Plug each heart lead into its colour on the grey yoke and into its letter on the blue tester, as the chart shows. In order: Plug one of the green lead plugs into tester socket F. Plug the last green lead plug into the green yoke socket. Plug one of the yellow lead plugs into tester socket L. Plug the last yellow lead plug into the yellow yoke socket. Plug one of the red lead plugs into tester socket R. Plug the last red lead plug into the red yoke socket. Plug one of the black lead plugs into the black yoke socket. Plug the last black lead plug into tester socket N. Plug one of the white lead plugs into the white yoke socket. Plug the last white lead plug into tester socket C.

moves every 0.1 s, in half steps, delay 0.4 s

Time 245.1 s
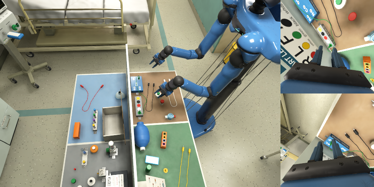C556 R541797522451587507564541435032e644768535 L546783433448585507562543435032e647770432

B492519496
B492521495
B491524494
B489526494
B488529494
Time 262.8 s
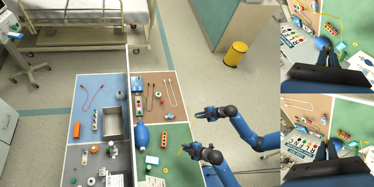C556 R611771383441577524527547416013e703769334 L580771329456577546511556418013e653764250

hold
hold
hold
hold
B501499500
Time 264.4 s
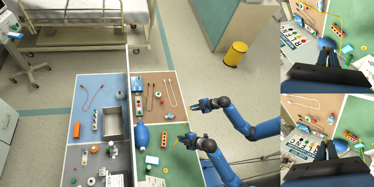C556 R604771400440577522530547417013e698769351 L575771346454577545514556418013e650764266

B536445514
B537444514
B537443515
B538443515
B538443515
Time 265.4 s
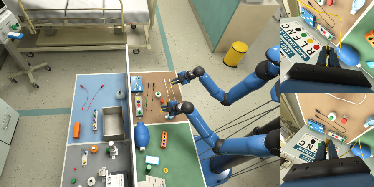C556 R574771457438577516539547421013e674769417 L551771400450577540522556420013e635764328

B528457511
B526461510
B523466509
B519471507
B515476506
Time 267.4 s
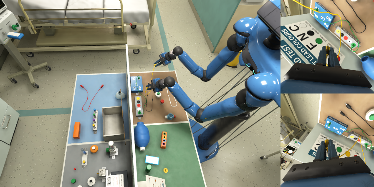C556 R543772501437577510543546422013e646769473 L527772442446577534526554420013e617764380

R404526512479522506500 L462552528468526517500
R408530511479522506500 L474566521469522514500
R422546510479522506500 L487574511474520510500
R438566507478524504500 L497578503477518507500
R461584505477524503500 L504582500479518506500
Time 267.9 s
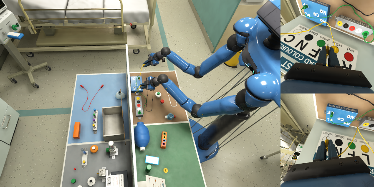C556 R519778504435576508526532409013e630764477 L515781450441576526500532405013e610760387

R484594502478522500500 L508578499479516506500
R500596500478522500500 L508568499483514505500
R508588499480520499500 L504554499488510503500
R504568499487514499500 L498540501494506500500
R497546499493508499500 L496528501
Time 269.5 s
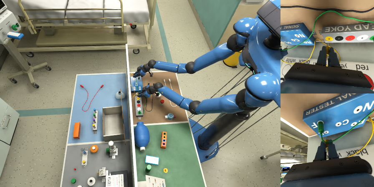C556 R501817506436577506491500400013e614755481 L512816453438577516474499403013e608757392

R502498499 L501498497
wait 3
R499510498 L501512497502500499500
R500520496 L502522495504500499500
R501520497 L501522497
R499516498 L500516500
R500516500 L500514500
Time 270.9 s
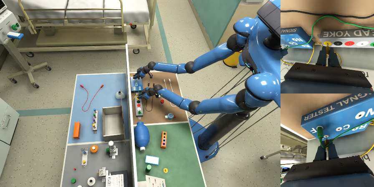C556 R501822505436577506491500400013e613755481 L512822452438577517474501403013e607757392

R502518499 L502518499499500496500
R502522499499500496500 L502520499
R502528499 L502522499498500494500
R502530499 L502528499
R502534499498500494500 L502528499497500493500
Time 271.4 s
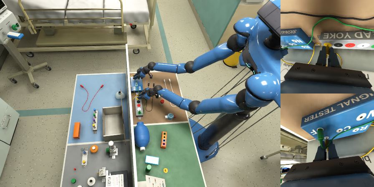C556 R501822505436577506491500400013e612754481 L512823452438576517474501403013e607757392

R504534499 L502526499
R504534499
hold
hold
R504536499 L501518497498500494500
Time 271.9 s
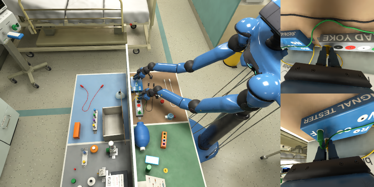C556 R501824505436577506491500400013e610752482 L512825452438576517474501403013e605755393

R504538499 L501512497499500496500
L502504499499500498500
R506540500 L500498500
L500498500497500499500
R506540500498500490500
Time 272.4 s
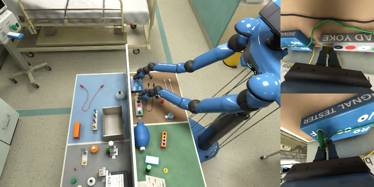C556 R501824505436576506491500400013e610752482 L512825452438576517474501403013e605756393

hold
hold
hold
R506542498
R506544498
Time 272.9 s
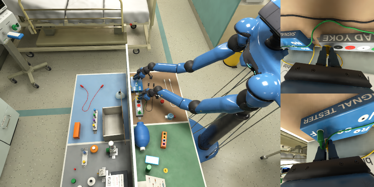C556 R501824505436576505491500400013e610753482 L512825452438576518474501404013e606756393

R506544498498500490500
hold
R507542497
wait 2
R506530498499498492500
R506520498498498494500
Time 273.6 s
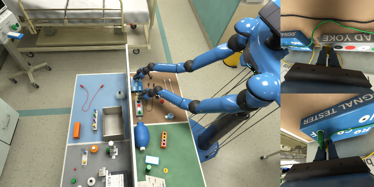C556 R501825505436577506491500400013e610752482 L512825452438576518474501404013e606756393

R506508498499500498500
R506498498500500500500
R505496496
hold
hold
R503496497498500501510
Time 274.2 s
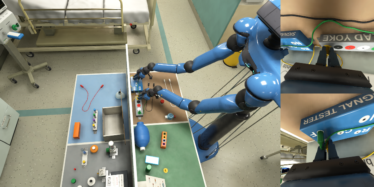C556 R501825505436576506491500400013e611754482 L512825452438577517474500403013e607757392

hold
hold
hold
hold
hold
R500500500499500498500
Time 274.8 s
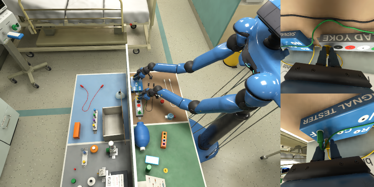C556 R501824505436576505491500400023e612754481 L512825452438577517474500403013e607757392

R502500499499500492500
R504498500499500486500
R504498499500500483500
R506502498500500483500
hold
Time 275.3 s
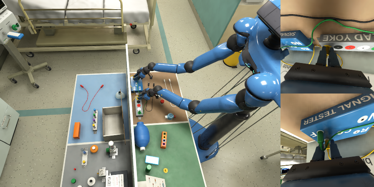C556 R501824505437577505491499400023e612754482 L512825452438577517474500403013e607757392

hold
hold
R500498500
R500498500500500500477
hold
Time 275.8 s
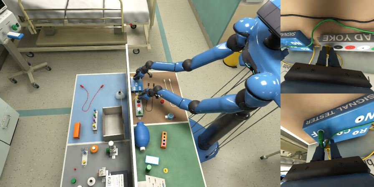C556 R502824505446584504491499400023e607750482 L512825452438577517474500403013e607757392

R500500500
hold
hold
hold
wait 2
R500506500
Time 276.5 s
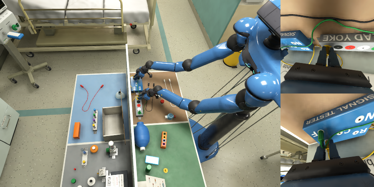C556 R502824505446584504491499400013e607750482 L512825452438577517474500403013e607757392

R502512499
R502518499
R503522501497500499500
R504528500
R504534500
hold
R506532500
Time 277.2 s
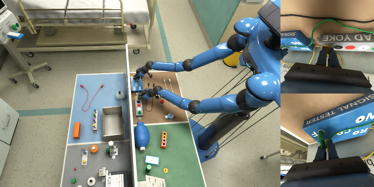C556 R502824505445583504491499400013e607750483 L512825452438576517474500404013e606756392

hold
hold
R506534500
R506536500
R506536500498500490500
R506538500
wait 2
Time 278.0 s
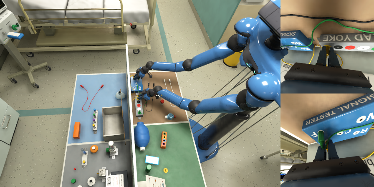C556 R502825505443582504491499400013e607750483 L512825452438576518474501404013e606756393

R506526500500502494500
R506518500499502496500
R506508500499500498500
R506498498499500498500
R506496498499500498500
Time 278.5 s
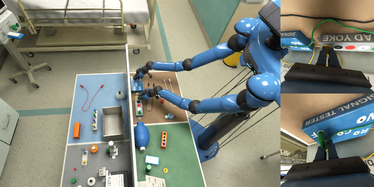C556 R502825505444582504492499400013e606749483 L512825452438576518474501404013e606756393

hold
hold
R506500498
R508506499
R510510498
R510514498
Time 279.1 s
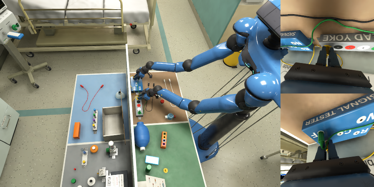C556 R502825505444582504491498400013e608751482 L512825452438577517474500403013e607757392

R512518497
R513522499
hold
R513524499
hold
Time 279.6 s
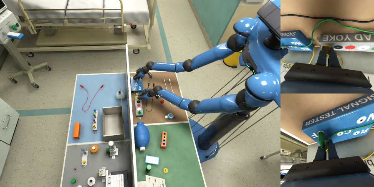C556 R502825505442582504491498400013e608751483 L512825452438577517474501403013e607757392

hold
R514526499
R516530498
R518532497
R519536499499500492500
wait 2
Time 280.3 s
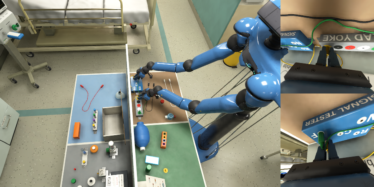C556 R502825505441581504491499400013e609751482 L512825452438577517474501404013e607757392

hold
hold
R518528497
R514522499
R510514498498500494500
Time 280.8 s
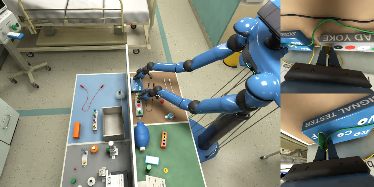C556 R502826505441581504491499400013e609752482 L512825452438577518474501404013e607757392

R506504500499500498500
R502498499500500500500
R500496500
hold
hold
R502496499499500503500 L500498500
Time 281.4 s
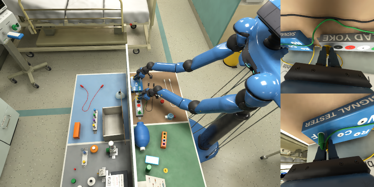C556 R502826505442581504491499400013e609752482 L512825452438577517474500403013e607757392

R502496499499500503519 L500498500501500502519
hold
hold
hold
hold
hold
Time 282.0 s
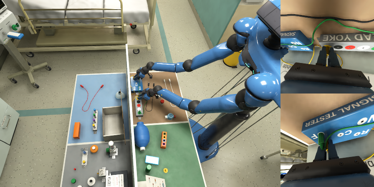C556 R502826505442581504491499400013e609751482 L512825452438577517474500403013e607757392

hold
hold
R504490500 L506492498
R514474499 L516476496
R528454495 L529460491500498500500
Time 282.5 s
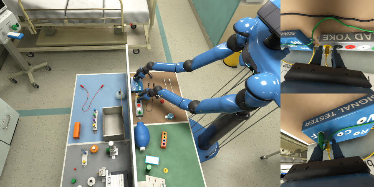C556 R502825505442581504491498400032e609752482 L512824452438576517474500403032e607757392

R540438486496502501500 L538446483500496500500
R545430471490506502500 L543440468502490499500
R546432454481512501500 L542438453504482500500
R545436441477514501500 L540438443504476500500
R546438437475514501500 L538438440504472500500
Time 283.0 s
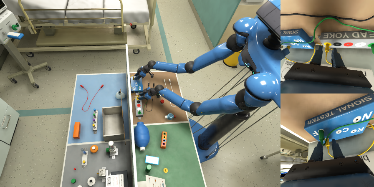C556 R505820505442581504491498400032e615756481 L515820451438576517474500403032e611760389

R548440436474516500500 L540440439505472502500
R549442435473516498500 L542440438505472502500
R552442436475514497500 L542440438505472502500
R554442435475514497500 L540438439505472502500
R554442435474514495500 L540440439505472502500
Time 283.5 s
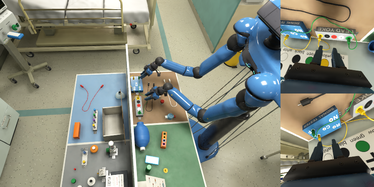C556 R518801492440580496481481404032e630764475 L527802438435576509492504400032e623766379

R554444435474514495500 L542440438506472504500
R554444435476514494500 L542440438507474506500
R557444437475514493500 L542440438505474507500
R555446439475512493500 L541442441505474507500
R552450443477510492500 L537446447505476507500
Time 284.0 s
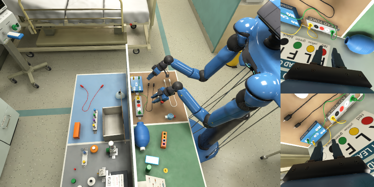C556 R533785475441579486467460414032e641768471 L539785421433574496517510402032e632769372

R544456453482510492500 L531454453505480507500
R535466463484508493500 L524464463502484506500
R522480474490504496500 L514476475501488504500
R509492490 L505490491
hold
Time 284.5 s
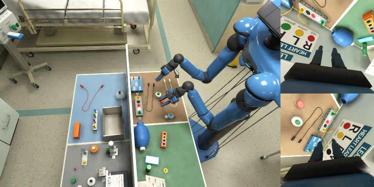C556 R548770458443579476454446430032e647769468 L550769405431571485538518409032e638770366

R498500501
hold
hold
hold
R500508500e500508500 L500506500e498508501
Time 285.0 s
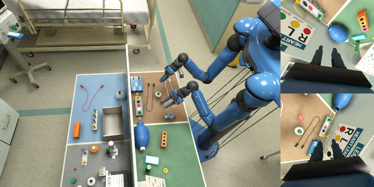C556 R553765453445579473449442436032e648769467 L554764399431569480545521413032e640770365

R500522500e500522500 L500520500e498522501
R500536500e500536500 L500536500e500536500
R500546500e504542500 L500548500e503542497
R500552500e508542499 L500552500e505542496
R500546500e504540500 L500544500e501540497
R500536500e500540500 L502538499e500540500
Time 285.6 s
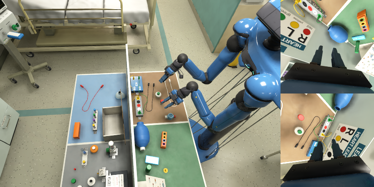C556 R553767453445579473449442436032e648771467 L554766399430569480545521413032e640773365

R500536500e498540501 L502538499e500540500
R500540500e500540500 L500540500e500540500
R500540500e500540500 L500540500e498540501
R500538500e500540500 L500540500e498540501
R500534500e497540499 L500536500e499540503
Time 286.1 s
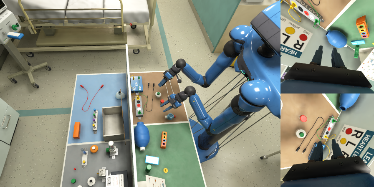C556 R553780453445579473449442436032e649783467 L554779399430569480545521413032e640784364

R502526499e491538499 L500526500e494540507
R502514499e491524499 L502512499e494524507
L500502500
hold
R500500500
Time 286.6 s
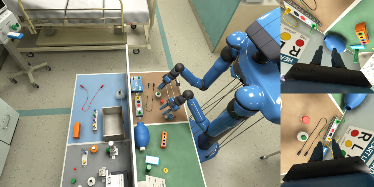C556 R553791453445579473449442436032e648794467 L554790399430569480545520413032e640795364

hold
hold
B500499500
B499495501
B499490501
